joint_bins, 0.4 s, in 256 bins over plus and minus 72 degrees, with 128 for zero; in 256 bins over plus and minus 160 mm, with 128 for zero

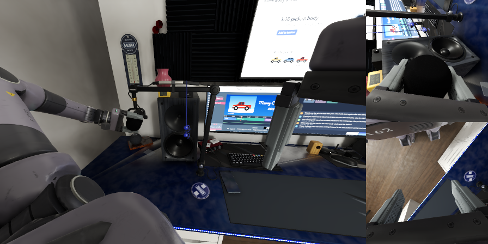R joints 144 1 -92 80 -37 98 -98, 277 42 1260, 0 0 -100, 0 100 0, 94. L joints 28 129 -79 85 -144 -60 -38, 299 653 1103, 89 -24 -38, -30 30 -90, 73. Torso joints 392. Camera 118 71 1353, 58 71 -39, 77 -63 0

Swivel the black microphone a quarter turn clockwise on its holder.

128 128 128 128 128 128 128 255 116 119 130 107 128 102 124 171 128
